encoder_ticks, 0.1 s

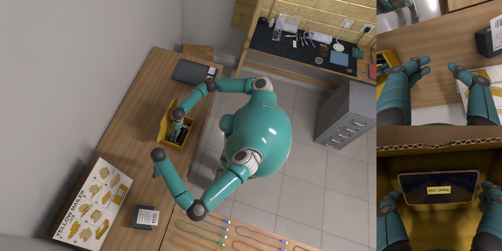R joints 73 20 -64 81 66 -92 -15, 449 25 26, 0 1 -100, 6 100 1, 126, tips 0 -86 138, 12 86 140, -12 85 139. L joints 59 80 -35 106 92 -102 -67, 422 363 212, 0 0 -100, 28 96 0, 34, tips 0 26 145, 12 -25 146, -12 -25 146. Torso joints 481. Base. Camera 199 719 1510, 12 -46 -88, -95 -32 4
2880,2273,1324,2969,2795,1006,1874,126,0,-86,138,12,86,140,-12,85,139,2720,2958,1651,3258,3097,883,1289,34,0,26,145,12,-25,146,-12,-25,146,481,0,0,2048

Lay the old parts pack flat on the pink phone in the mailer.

2907,2287,1349,3001,2821,966,1890,126,0,-87,138,12,86,139,-12,86,139,2719,2958,1651,3258,3097,883,1289,34,0,26,145,12,-25,147,-12,-25,146,481,0,0,2048
